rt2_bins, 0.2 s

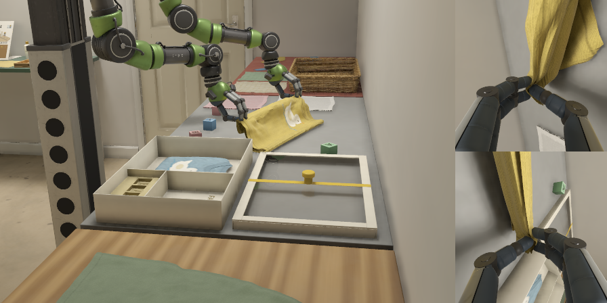R 472 -6 102, 66 -38 -65, 56 -32 76, 0, tips 0 -5 141, 12 8 145, -12 8 145. L 657 320 104, 66 -37 -65, -56 32 -76, 0, tips 0 6 141, 12 -7 144, -12 -7 144. Base. Camera 634 -1688 560, -12 94 -32, 99 11 -3

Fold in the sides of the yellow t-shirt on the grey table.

0 123 131 121 130 130 128 255 128 128 128 128 128 128 128 128 128 123 131 121 129 130 128 255 128 128 128 128 128 128 128 128 128 128 128 128
